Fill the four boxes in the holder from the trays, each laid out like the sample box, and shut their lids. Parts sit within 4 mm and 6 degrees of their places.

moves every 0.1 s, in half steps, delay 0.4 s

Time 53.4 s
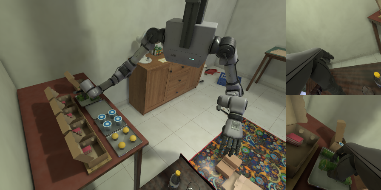C537 R393679480490599510449486585011t515529625i522566626m505543569r488541561l473538556e472634509 L609658362492598484542518589096t515512623i526395624m505394625r484394622l460398603e666641456

R537500383500446500500
R537502383500446500500
R537504383499446498500
R537504383497446500500
R537504383497446500500
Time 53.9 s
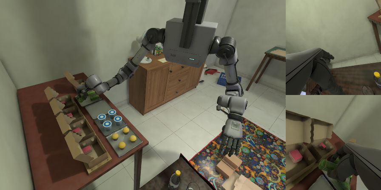C537 R399667458486599505413486548010t515530625i522566626m505543569r488541561l473538556e477638508 L610658362493598484542518589096t515512623i526395624m505394625r484394622l460398603e666641456

R536504386500446500500
R535504381500446500500
R532504387497450500500
R522506400497456500500
R512510419499466498500
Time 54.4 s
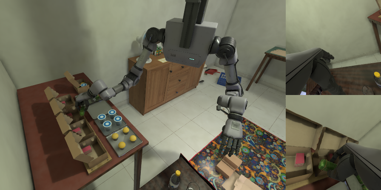C537 R409667427486599498401486501010t515530625i522566626m505543569r488541561l473538556e488642492 L610658362493598484542518589096t515512623i526395624m505394625r484394622l460398603e666641456

R500512446499480498500
R495510471497490500500
R496508488
hold
hold
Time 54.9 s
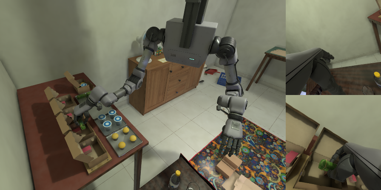C537 R416669400488599493409486460010t515530625i522566626m505543569r488541561l473538556e492639477 L610658362492598484542518589096t515512623i526395624m505394625r484394622l460398603e666641456

hold
R499520498500502500500
R497542497
R499560496500502500500
R499562498
